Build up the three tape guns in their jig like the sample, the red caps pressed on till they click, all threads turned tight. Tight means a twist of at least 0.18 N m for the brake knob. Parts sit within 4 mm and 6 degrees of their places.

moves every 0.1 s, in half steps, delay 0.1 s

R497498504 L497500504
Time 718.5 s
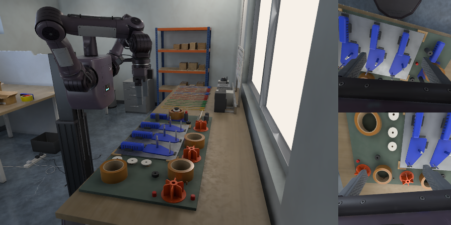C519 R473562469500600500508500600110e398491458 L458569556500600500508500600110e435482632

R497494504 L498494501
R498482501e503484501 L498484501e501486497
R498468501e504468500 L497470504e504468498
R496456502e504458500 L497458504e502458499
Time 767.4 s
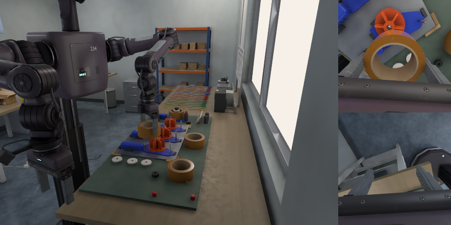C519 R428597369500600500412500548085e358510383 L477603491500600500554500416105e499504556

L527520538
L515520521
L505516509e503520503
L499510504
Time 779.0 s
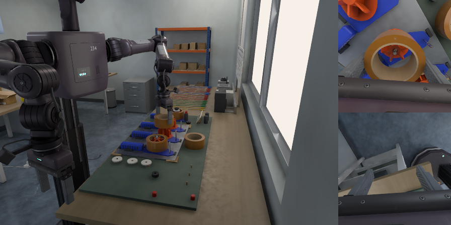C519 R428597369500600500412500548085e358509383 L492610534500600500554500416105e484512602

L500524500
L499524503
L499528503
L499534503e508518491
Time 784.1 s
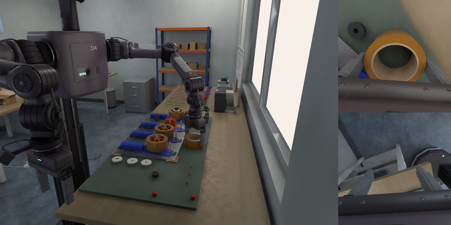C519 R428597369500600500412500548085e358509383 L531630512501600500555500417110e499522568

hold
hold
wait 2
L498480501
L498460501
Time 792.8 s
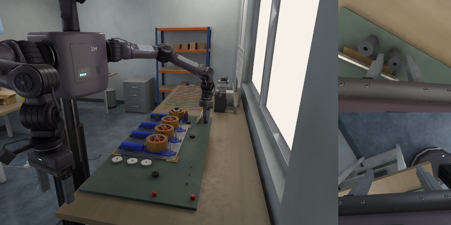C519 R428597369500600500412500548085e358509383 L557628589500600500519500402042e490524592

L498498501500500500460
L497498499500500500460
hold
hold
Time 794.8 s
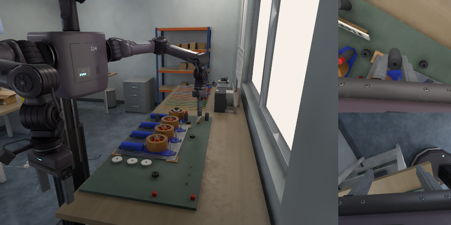C519 R428597369500600500412500548085e358509383 L542606561500600501514501401024e484515601

L447490410500506500500
L447492410500508500500e524488463
L447492410
L447490410498506501500e527480452
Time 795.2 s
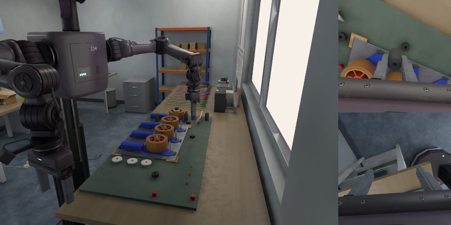C519 R428597369500600500412500548085e358509383 L531604541500600500509500400024e487514597

L445492410498508501500e528482447
L447492410500506500500e530490436
L447496412501506502500e530488428
L449496411498506501500e525480425
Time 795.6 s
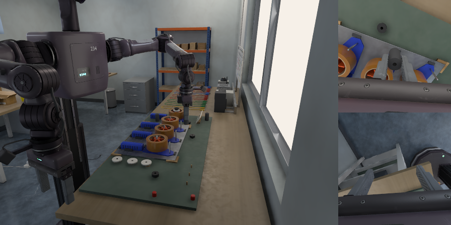C519 R428597369500600500412500548085e358509383 L519603521500600500505500400024e493510586

L447496412498506501500e521484420
L447498412500506500500
L448500416500506500500
L453506423500506500500
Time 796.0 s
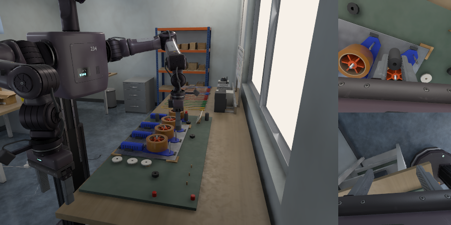C519 R428597368500600500412500548085e358509383 L508602501500600500500500400024e498507569

L464514440498506501500
L474520458498506501500
L485520479497506499500
L494516494
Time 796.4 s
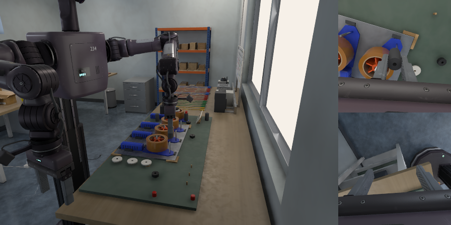C519 R428597368500600500412500548085e358509383 L500605486500600500495500400024e500509555

L499508503
hold
hold
hold
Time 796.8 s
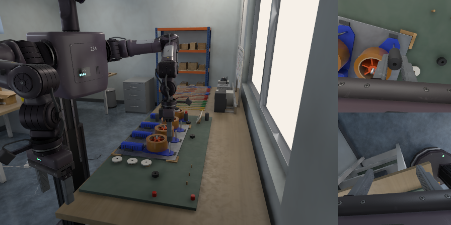C519 R428597369500600500412500548085e358509383 L499608485500600500494500400024e500511554

hold
hold
L501500504
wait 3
L499500504
L497504505501502502500
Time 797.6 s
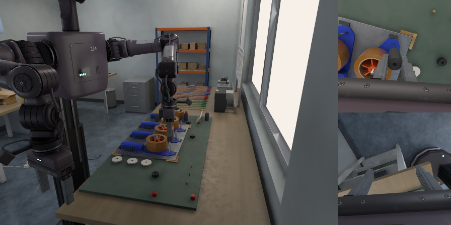C519 R428597368500600500412500548085e358509383 L499608485500600500494500400024e500511554

L497508505
L499510503500500500500
L499510503
L499508503
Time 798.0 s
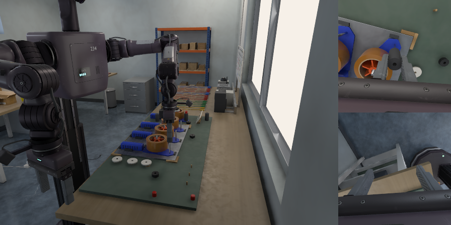C519 R428597368500600500412500548085e358509383 L499610486500600500493500400024e500512554

L499504503
hold
hold
L499514503e500502492
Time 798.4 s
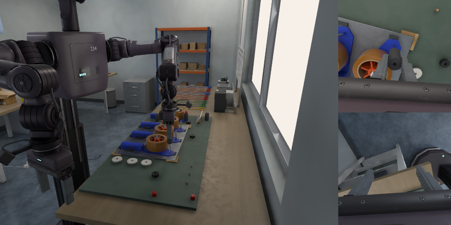C519 R428597368500600500412500548085e358509383 L499611485500600500493500400024e500512553

L499530503
L499538503
L499542503
L499542504
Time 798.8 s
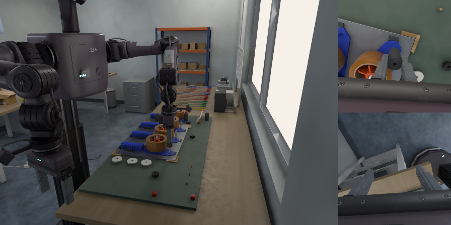C519 R428597368500600500412500548085e358510383 L499617485500600500493500400024e500515552

L499532503
L499520503
L499510503
hold
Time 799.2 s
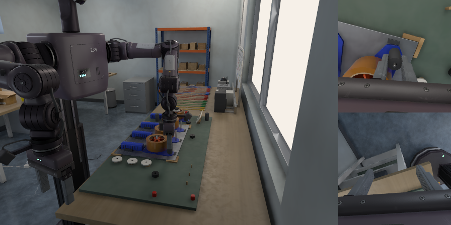C519 R428597368500600500412500548085e358510383 L499624485500600500493500400024e500519550

hold
hold
L499498503500500500510
L499498503500500500508
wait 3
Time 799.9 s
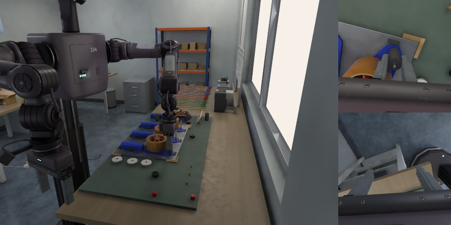C519 R428597368500600500412500548085e358510383 L499625485500600500493500400025e500519550

hold
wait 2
L499478504
L499456503
L487434493
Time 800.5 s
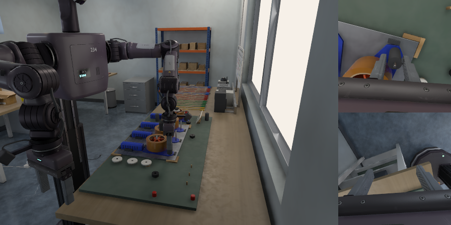C519 R428597368500600500412500548085e358510383 L499623486500600500493500400032e500518551

L474428483500498500528
L449454464500490500500
L424488446500482500500
L417512442500474500500e488518422
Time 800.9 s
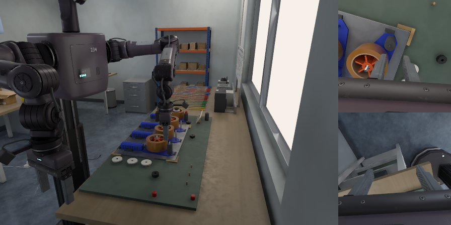C519 R428597369500600500412500548085e358510383 L495611483500600500495500400032e500513549

L423526447500466500500
L439532460500462500500
L458530473500464500500
R500498506500500500500 L477526486498472501500
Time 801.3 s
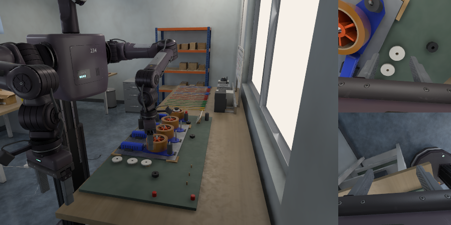C519 R428597368500600500412500548085e358511383 L478614470500600500517500401060e497518534

R499498504 L488520495498480501500
L496510501500490500500
hold
hold
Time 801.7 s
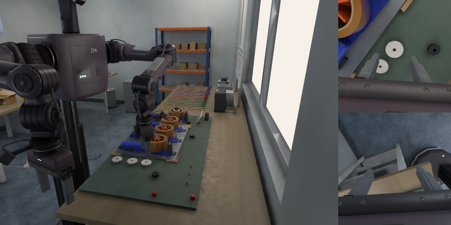C519 R428597369500600500412500548085e358511383 L474620467500600500536500407060e496523531

hold
L499520503
L499540503498500501500
L499550503
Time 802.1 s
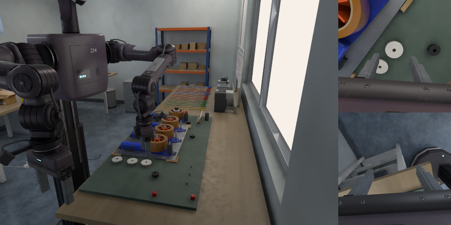C519 R428597368500600500412500548085e358511383 L474621467500600500536500407060e496524530

L499550503
L497540503
L499524503
hold
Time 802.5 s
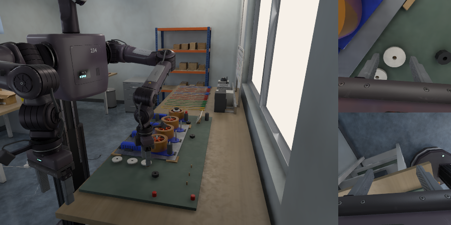C519 R428597368500600500412500548085e358511383 L473631467500600500536500407060e495530529

L499502503
L499500503500498500472
hold
hold
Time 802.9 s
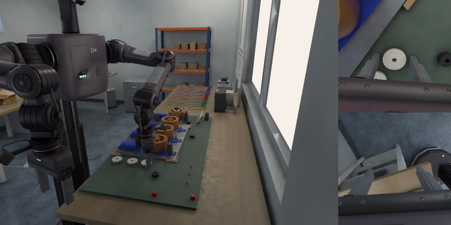C519 R428597368500600500412500548085e358511383 L473634467500600500536500407060e495531529

hold
hold
hold
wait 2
L499478503
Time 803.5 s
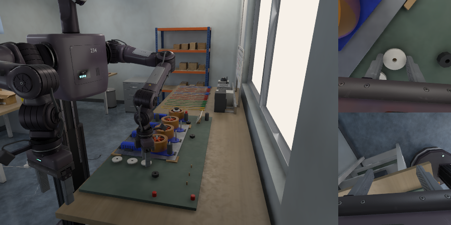C519 R428597368500600500412500548085e358511383 L473634467500600500536500407044e495531529

L499456503e503474503
L499434504e506456505
L503420510e509452516
L510426539e515456541
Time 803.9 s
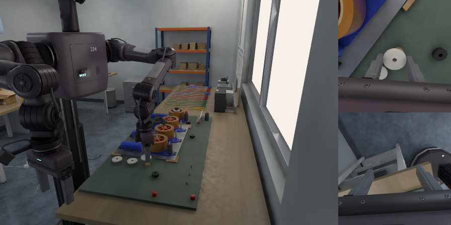C519 R428597368500600500412500548085e358510383 L473625467500600500537500407044e496525530

L520440569e518442565
L526456590e514452579
L528468596e510468591
L527480594
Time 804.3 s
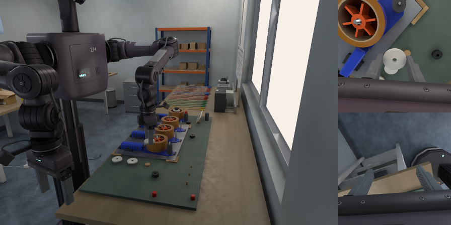C519 R428597368500600500412500548085e358510383 L477611479500600500536500407044e499514544

L524490585
L518508565
L512524544
L506526525
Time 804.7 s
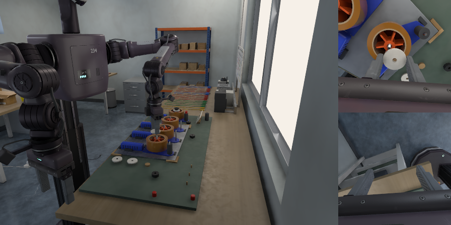C519 R428597369500600500412500548085e358511383 L482609496500600500537500407044e499512563

L503518510
L499508503
hold
L499500503
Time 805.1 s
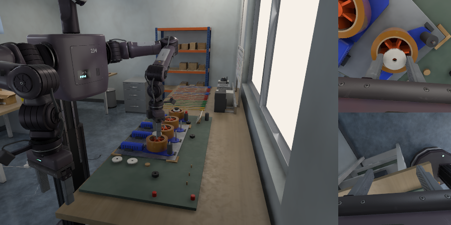C519 R428597368500600500412500548085e358511383 L484614500500600500536500407044e499514566

hold
hold
L499504503
L499508503
L499510503
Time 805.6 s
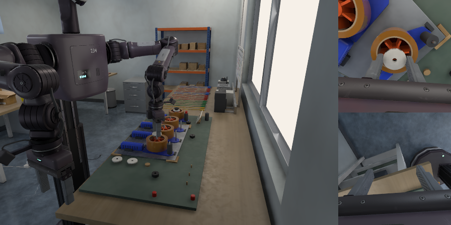C519 R428597368500600500412500548085e358511383 L484614500500600500536500407044e499515565

L499510503
L499510503
L499510503
L499510503
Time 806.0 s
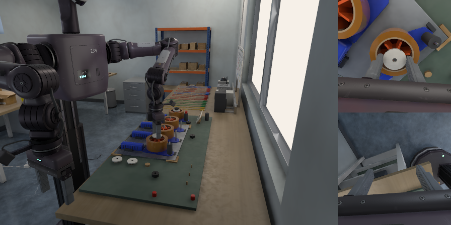C519 R428597368500600500412500548085e358511383 L484617500500600500536500407044e499516565

L499510503
L501508502
L501506502
hold
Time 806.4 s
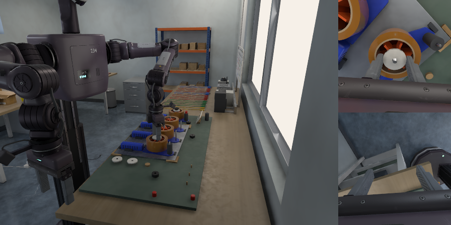C519 R428597368500600500412500548085e358511383 L484619500500600500536500407044e499517564

L499500503
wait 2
L499500503500502500510
L499500503500502500508
hold
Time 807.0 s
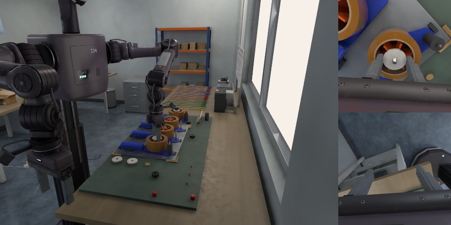C519 R428597368500600500412500548085e358511383 L484620500500600500536500407044e500518564

hold
hold
hold
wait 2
L499480503
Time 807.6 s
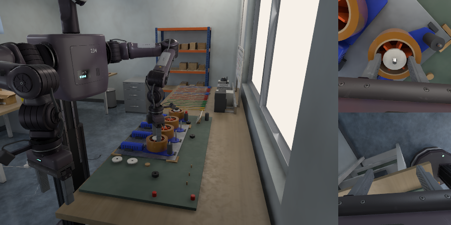C519 R428597368500600500412500548085e358511383 L484620500500600500536500407052e500518564

L498462501500500500508
L488450487
L470450472
L453470450
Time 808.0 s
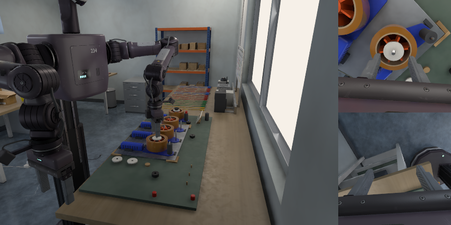C519 R428597369500600500412500548085e358511383 L482611498500600500536500407060e499515564

L440496435e502498411
L436512430
L439518431
L441524439
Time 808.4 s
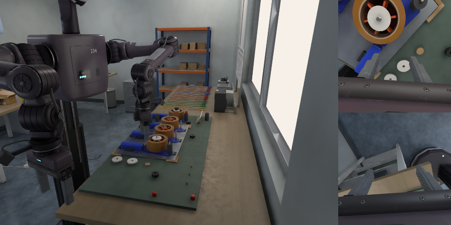C519 R428597368500600500412500548085e358511383 L469611483500600501536501407060e499514547

L447526445
L460526458
L472524471
L484520484
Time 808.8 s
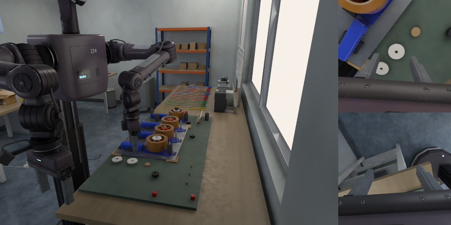C519 R428597368500600500412500548085e358511383 L459617472500600501536501407060e496519530

L494516494
L498508501
hold
hold
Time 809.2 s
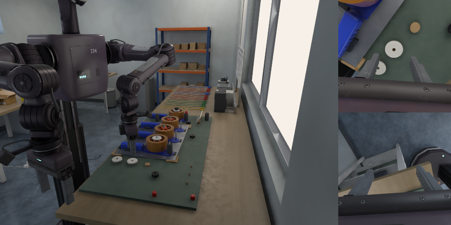C519 R428597368500600500412500548085e358511383 L458620470500600500536500407060e494522526

hold
L499520504
L499540504e495520491
L499550504e495522491
L499550503497500499500
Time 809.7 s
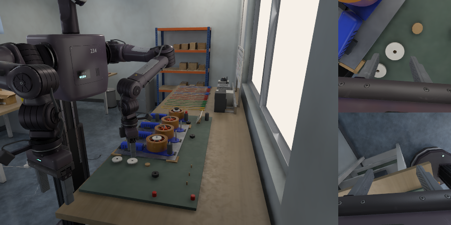C519 R428597368500600500412500548085e358511383 L458624470500600501536501407060e494524526

L499540503
L497524503
hold
L499502503
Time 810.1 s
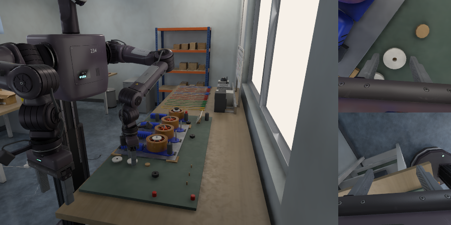C519 R428597368500600500412500548085e358511383 L457633470500600500536500407060e493529525

L501500502500498500472
hold
L499498503
hold
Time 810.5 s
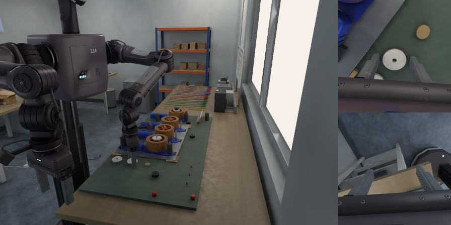C519 R428597368500600500412500548085e358511383 L458634470500600500536500407060e493529525

hold
hold
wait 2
L499478503
L499456503
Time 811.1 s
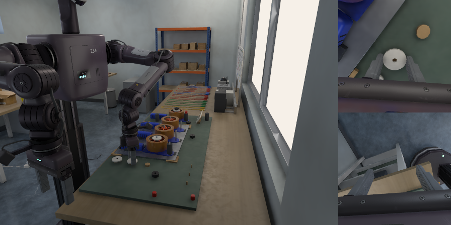C519 R428597368500600500412500548085e358511383 L457634470500600500536500407044e493529525

L502434506
L504420513
L519426540
L535444571e525456578
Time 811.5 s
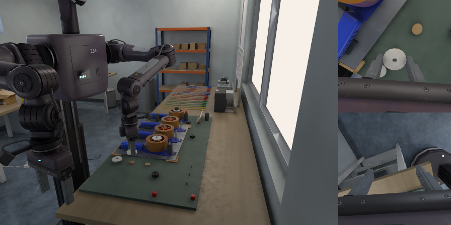C519 R428597368500600500412500548085e358511383 L458622471500600499536499407044e495522528

L544462587e520466592
L548474592e515478602
L548480594e506482605
L548484592e499486609
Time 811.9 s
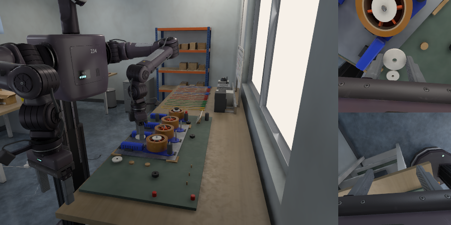C519 R428597369500600500412500548085e358511383 L467611488500600499537499407044e500515549

L548492592e489492612
L548496594
L548498594
L550500591
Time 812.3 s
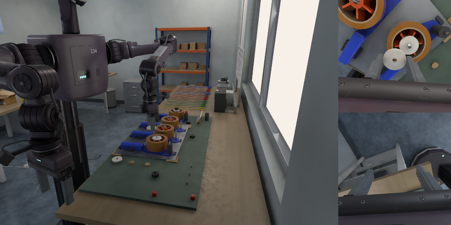C519 R428597368500600500412500548085e358512383 L477609506500600499536499407044e497512575

L545504591
L540506582e457508576
L533514565
L525520547
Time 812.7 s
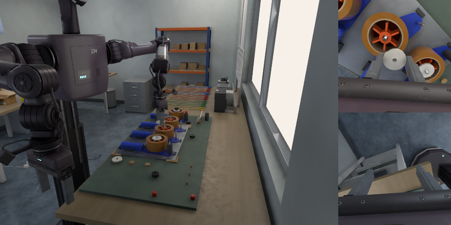C519 R428597369500600500412500548085e358511383 L488609528500600499536500407044e487515597

L513522527
L504518511
L501508502
hold
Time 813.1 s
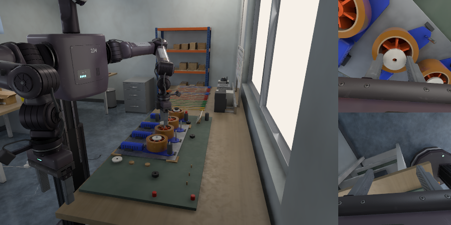C519 R428597369500600500412500548085e358511383 L492614534500600500536500407044e484517602

hold
hold
hold
L498500501
L498504501
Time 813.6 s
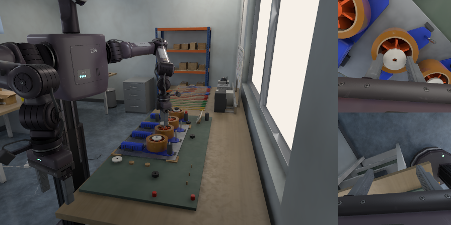C519 R428597369500600500412500548085e358511383 L492614534500600500536500407044e484517602

L498506501500502500500
L499508503
L499510503
L498510501
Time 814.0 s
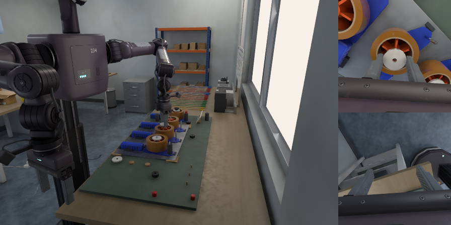C519 R428597369500600500412500548085e358511383 L492616534500600500536500407044e484517602

L500510500
L501510502
L499510503
L497510503
